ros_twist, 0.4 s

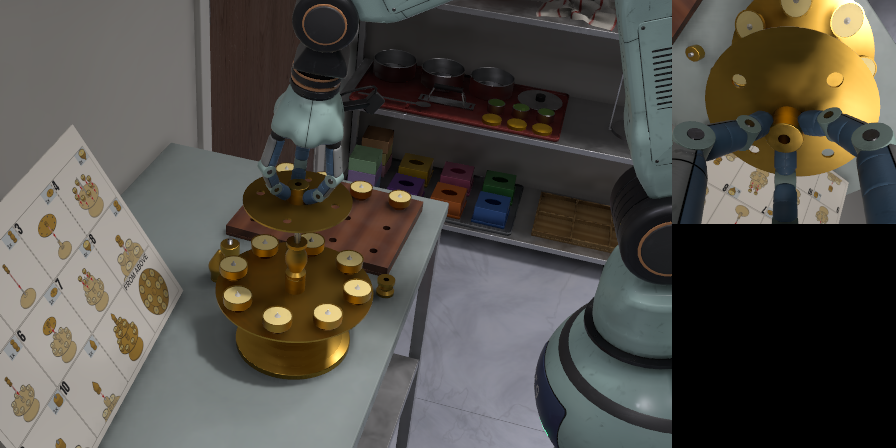R 427 -62 262, 10 -9 -99, 1 100 -9, 20, tips 0 -18 146, 16 11 146, -14 10 146. Base. Camera 394 942 901, -2 -82 -57, -100 -2 6

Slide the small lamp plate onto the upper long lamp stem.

twist: {linear: {x: -0.002, y: 0.000, z: -0.018}, angular: {x: 0.00, y: 0.00, z: 0.01}}
gripper: {position: 0.006}
thumb: {thumb_x: 0.000, thumb_y: 0.000, thumb_z: 0.000}
index: {index_x: 0.000, index_y: 0.000, index_z: 0.000}
middle: {middle_x: 0.000, middle_y: 0.000, middle_z: 0.000}
cmd_vel: {linear: {x: 0.000, y: 0.000}, angular: {z: 0.000}}
